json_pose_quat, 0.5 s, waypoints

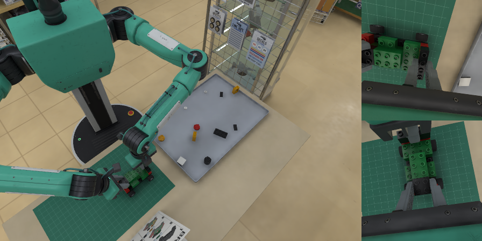R 615 -79 76, -7 49 -87, 99 15 1, 31. L 599 26 78, 0 0 -100, -15 99 0, 15. Base. Camera 977 -63 963, -45 32 -84, 56 83 1
{"right": {"position": [0.615, -0.079, 0.076], "rotation": [0.191, -0.629, -0.734, -0.171], "gripper": 0.031}, "left": {"position": [0.599, 0.026, 0.078], "rotation": [0.002, -0.075, 0.997, -0.001], "gripper": 0.015}, "base": [0.000, 0.000, 0.000]}

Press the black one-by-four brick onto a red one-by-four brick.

{"right": {"rotation": [0.192, -0.629, -0.734, -0.171], "gripper": 0.025}, "left": {"position": [0.598, 0.026, 0.068], "gripper": 0.000}}
